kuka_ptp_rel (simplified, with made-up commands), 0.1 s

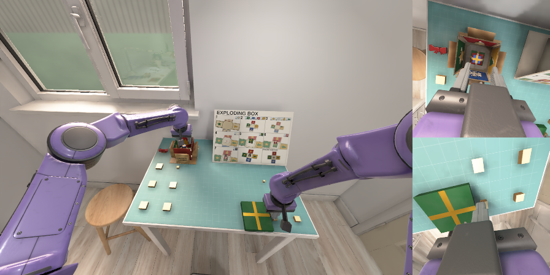R joints 149 1 5 129 -23 -26 36, 386 -248 34, 0 -13 -99, 4 -99 13, 0. L joints 114 16 46 62 -45 -66 55, 697 167 129, 33 1 -94, 2 -100 0, 47. Torso joints 669. Base. Camera 136 8 625, 77 6 -64, 7 -100 0

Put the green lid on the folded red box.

R: PTP_REL {A1 -0.06, A2 -0.29, A3 0.36, A4 -0.11, A5 0.22, A6 -0.13, A7 0.29}
R: GRIP(0.2)
L: PTP_REL {A1 2.45, A2 -0.08, A3 -0.25, A4 5.31, A5 0.50, A6 0.38, A7 3.60}
